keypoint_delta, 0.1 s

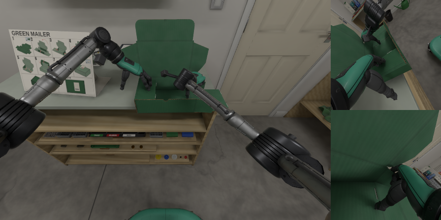R 143 397 541, 20 94 29, 49 -35 79, 68, tips 15 -12 122, 17 99 125, 6 44 74, -10 40 66, -21 39 60. L -137 341 465, -9 100 1, -99 -9 -11, 96, tips 15 12 123, 21 -107 124, 3 -108 122, -13 -106 122, -28 -104 102. Base. Head 0 39. Camera 1292, 0 72 69, 100 0 0

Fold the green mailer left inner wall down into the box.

R500513497510495508494508485t504503501i499492502m500501501r500500500l500500500 L522539509440450488424517486t500501500i499500500m501495503r500500500l500500501 B500500500
